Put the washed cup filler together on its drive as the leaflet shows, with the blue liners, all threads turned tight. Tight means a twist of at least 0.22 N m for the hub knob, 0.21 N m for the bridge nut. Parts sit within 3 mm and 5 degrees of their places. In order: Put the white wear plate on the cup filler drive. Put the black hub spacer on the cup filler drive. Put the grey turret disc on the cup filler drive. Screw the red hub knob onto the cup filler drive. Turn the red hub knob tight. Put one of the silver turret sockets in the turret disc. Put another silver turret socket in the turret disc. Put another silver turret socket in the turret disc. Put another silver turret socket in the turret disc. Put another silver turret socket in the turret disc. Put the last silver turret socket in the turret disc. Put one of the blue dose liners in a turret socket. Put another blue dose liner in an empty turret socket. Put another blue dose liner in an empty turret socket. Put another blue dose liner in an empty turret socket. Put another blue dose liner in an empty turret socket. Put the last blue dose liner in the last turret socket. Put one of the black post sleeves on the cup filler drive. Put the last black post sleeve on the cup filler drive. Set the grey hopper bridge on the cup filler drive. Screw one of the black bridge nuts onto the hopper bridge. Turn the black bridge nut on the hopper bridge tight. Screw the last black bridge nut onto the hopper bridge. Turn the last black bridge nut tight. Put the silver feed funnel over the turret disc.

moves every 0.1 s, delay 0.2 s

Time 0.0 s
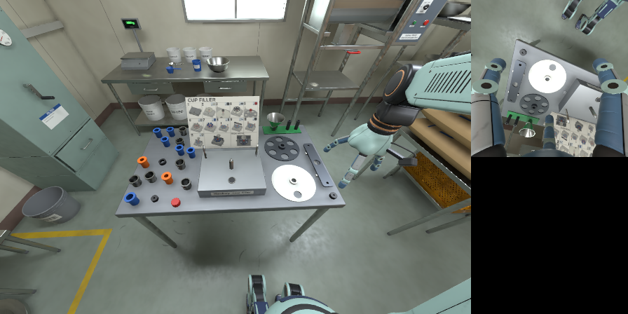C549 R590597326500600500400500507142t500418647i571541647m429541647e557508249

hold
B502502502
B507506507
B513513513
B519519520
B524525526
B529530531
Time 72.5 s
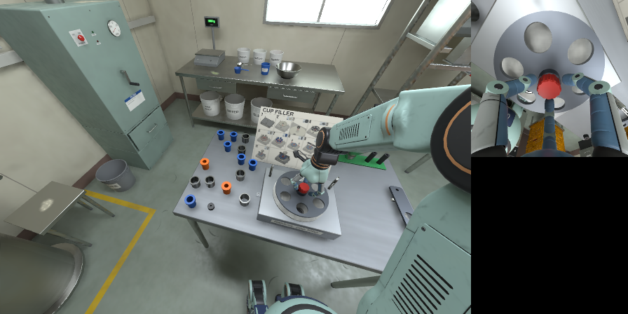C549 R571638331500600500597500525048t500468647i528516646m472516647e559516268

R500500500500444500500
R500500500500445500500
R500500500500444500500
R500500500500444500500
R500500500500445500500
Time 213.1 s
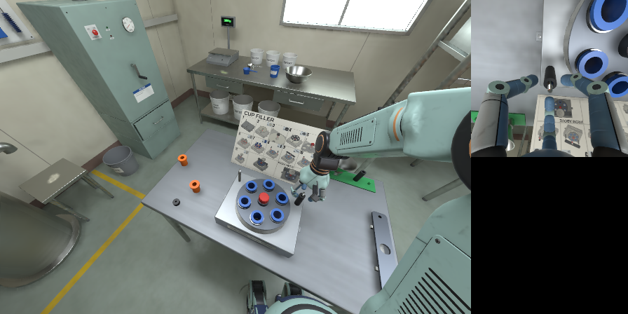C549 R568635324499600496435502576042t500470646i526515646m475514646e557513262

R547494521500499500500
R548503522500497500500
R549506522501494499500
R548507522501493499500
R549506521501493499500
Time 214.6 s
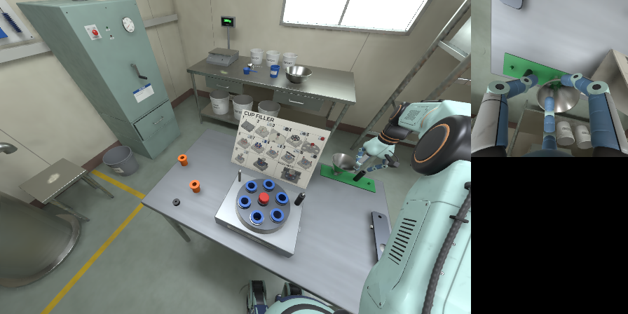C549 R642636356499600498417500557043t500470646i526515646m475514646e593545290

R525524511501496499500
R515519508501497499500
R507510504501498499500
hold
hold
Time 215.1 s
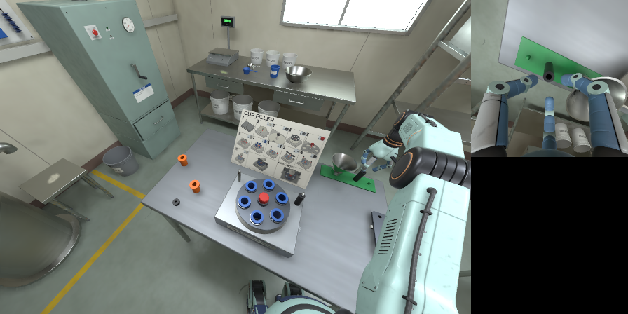C549 R659648363500600499412500548043t500470646i526515646m475514646e605570297

hold
R499507499
R498514497
R498520496
R499521497
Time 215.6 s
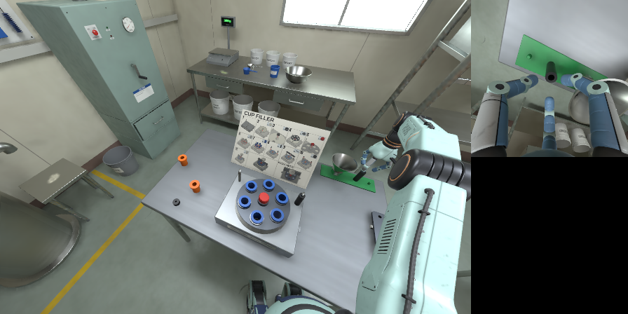C549 R659651363500600499412501548043t500470646i526515646m475514646e605570297

R499519499
R500513500
R500507500
hold
hold
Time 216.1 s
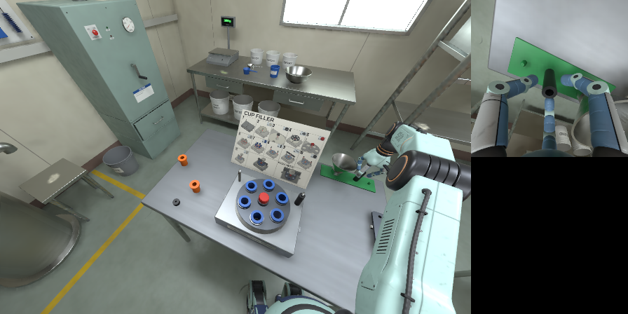C549 R659659362500600499412501548043t500470646i526515646m475514646e605572297

hold
Rt500511500i490494500m510494500
hold
Rt500511500i489494500m510494500
Rt500502500i497498499m503498499
Rt500510496i487493493m513493493
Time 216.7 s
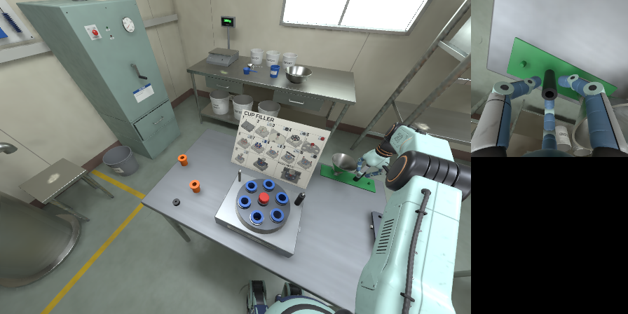C549 R658660362501600499412501548028t500478646i519511647m481511647e605572297

Rt500519490i477487484m523487484
Rt500524486i471484479m529484479
hold
R500497500i473484481
R500491500m527483480
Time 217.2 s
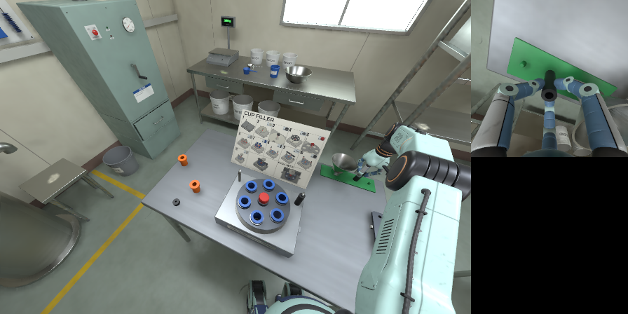C549 R658660362501600499412501548017t500483645i514508645m486509645e605572297

R500482500
R500472500
R496462499
R490454498
R480454496
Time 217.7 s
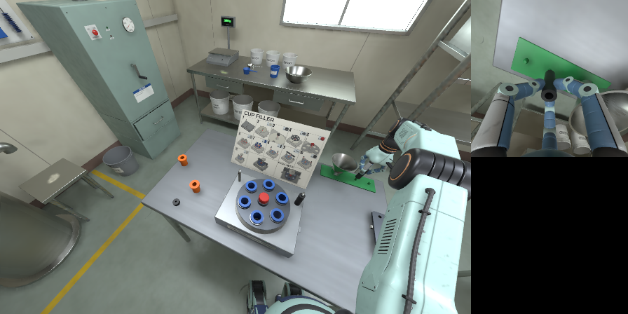C549 R658652362501600500412501548017t500483645i514508645m486509645e605568296

R470460493
R460469491
R453478489
R450487489
R448492489
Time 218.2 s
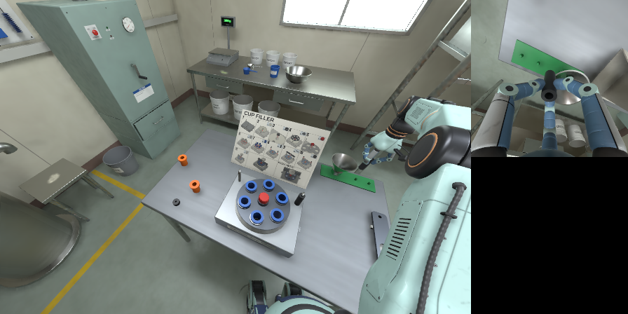C549 R646631359501600500412501548017t500483645i514508645m486509645e594547291

R447495489i474485482m526482480
R447495488
R448495488
R448495489
R448495490500501501500
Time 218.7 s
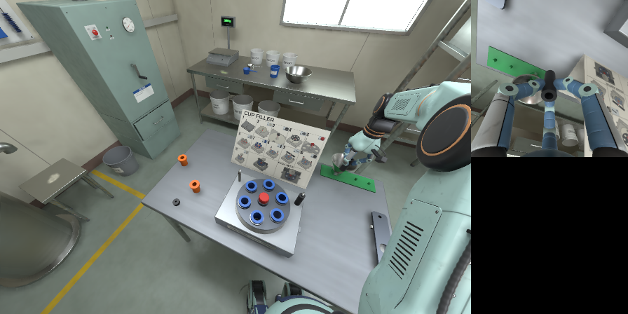C549 R618626353501600500412501548017t500483645i514508645m486508645e578529283

R448495490
R447495492
R446494494
R447494496
R448495498
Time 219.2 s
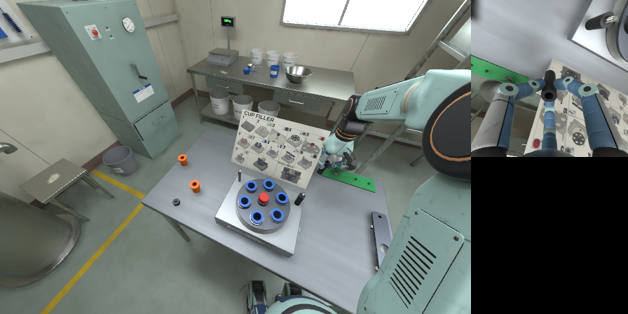C549 R589623348501600500413501549017t500483645i514508645m486508645e564520274

R448495500
R447494502
R446494504
R447494505
R448494505
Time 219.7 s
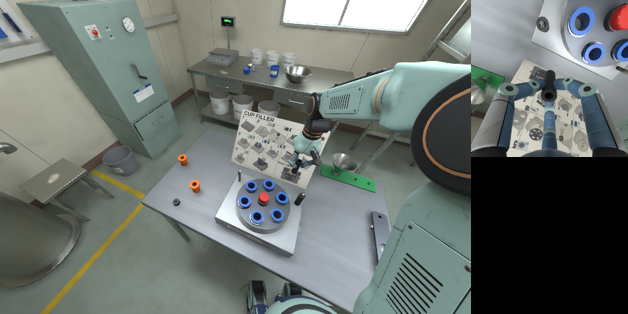C549 R557620348501600500413501549017t500483645i514508645m486508645e553517270

R447494505
R447495505
R447496504
R448498504
R450501503t500523486m526481480
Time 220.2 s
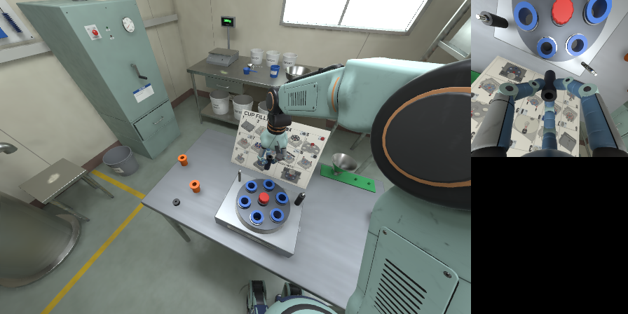C549 R528617350501600500413501549017t500483645i514508645m486508645e545519273

R458504502
R470506501
R483505500
hold
R499500500
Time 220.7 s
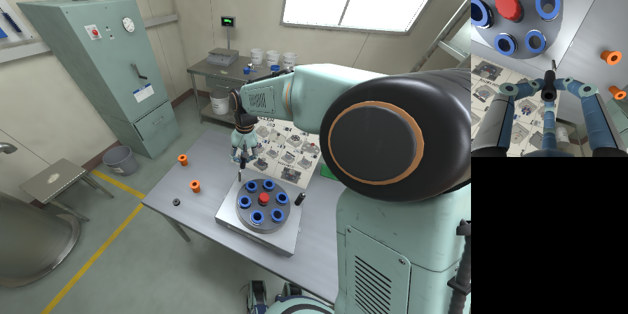C549 R507618352501600500413501549017t500483645i514508645m486508645e538522277

hold
hold
R500501499
R500502499500501499500
R500502499501501498500
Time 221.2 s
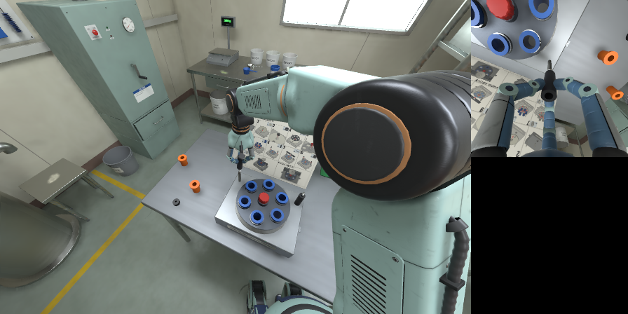C549 R505618352500600500413500549017t500483645i514508645m486508645e537522277

R500503499
R500505499
R500507500
R500509501
R500510500i475485483
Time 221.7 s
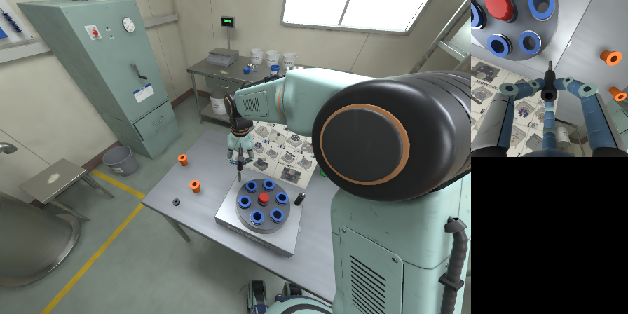C549 R505620351502600500413502550017t500483645i514508645m485508645e536522277

R500513500
R500516500
R500517500
R500517500
R500518500
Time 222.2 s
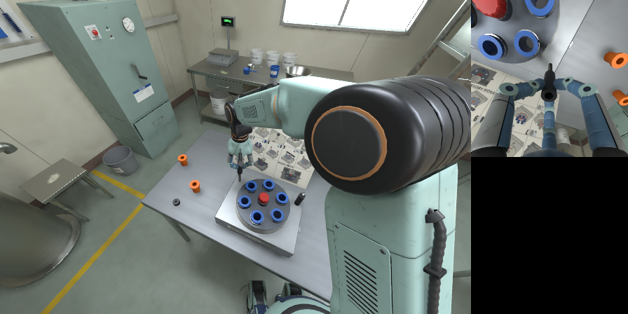C549 R505628351502600500413502550017t500483645i514508645m486508645e536524279

R500518500
R500517500
R500518500
R500517501
R500516500
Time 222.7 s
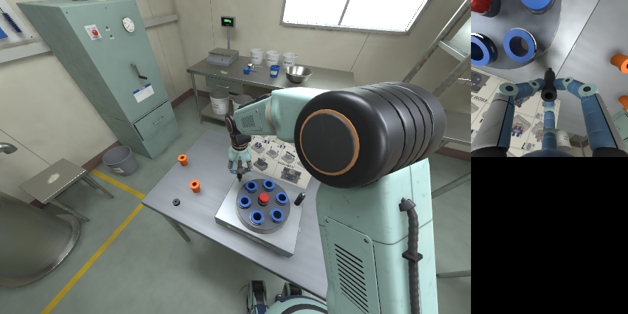C549 R505637351502600500413502550017t500483645i514508645m485508645e534527283

R500513500
R500509500
R500504500
hold
hold
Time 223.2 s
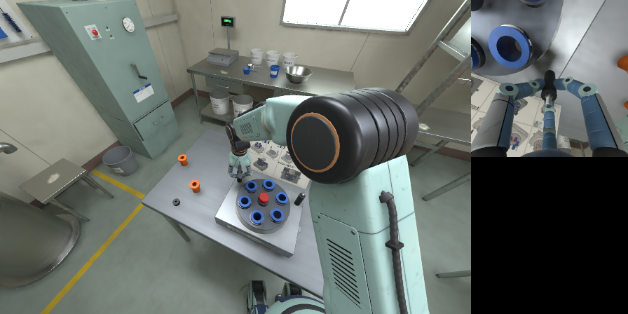C549 R505644351502600500413502550017t500483645i514508645m485508645e533530286

Rt499518490i481488488m521485486
R500499500t500506497i493496497m507494496
R500498500t500499500i501500500m499500500
R500498500t500497500i502502500m498502500
R500495500t500496500i504502500m496503500
R500490500t500482500i516509500m485509500
R499482499t500472500i526515500m475515500
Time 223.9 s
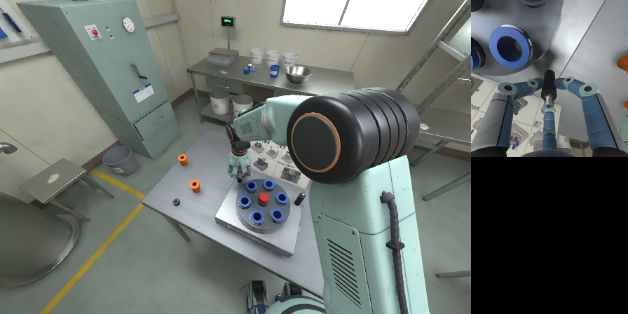C549 R505644351502600500413502550022t500480646i516509646m483509646e533530285

R498476495t500472501i526515501m475515501
R492478482
R486484468
R482491460
R482497460
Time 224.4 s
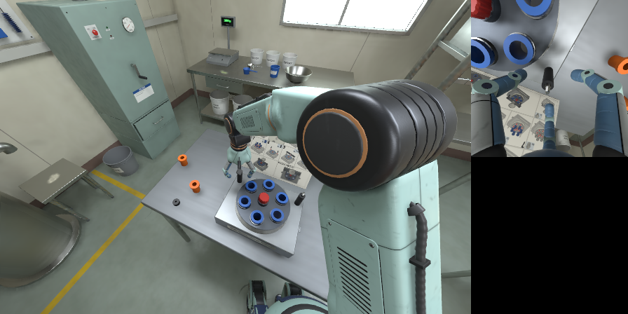C549 R503634346502600501413501550086t500448647i544525647m456526647e534523277

R485499467
R490500476
R495500487
R498500496
hold
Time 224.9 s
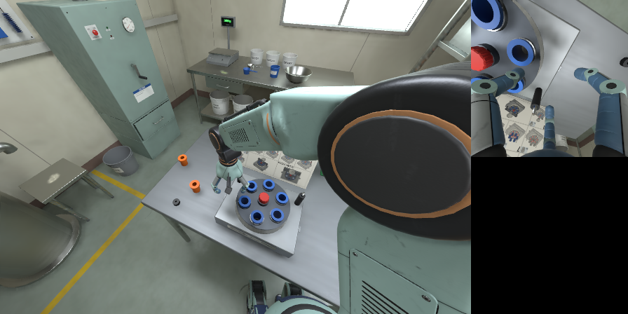C549 R495632330502600501413502550089t500447647i545526647m455526647e534518270

hold
B499500500
B492504501
B479511502
B465518502
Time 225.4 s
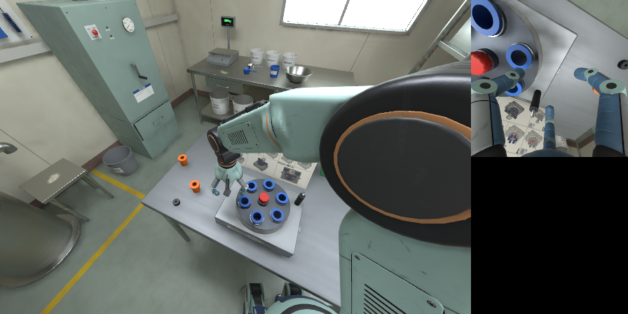C549 R495632329502600500413502550089t500447647i545526647m455526647e534518269

B456523503
B454524503
B459521503
B470515502
B484508501
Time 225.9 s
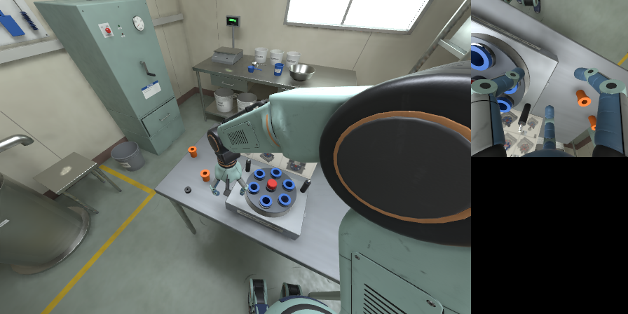C548 R495632329502600501413502550089t500447647i545526647m455527647e534518270

hold
hold
hold
hold
hold
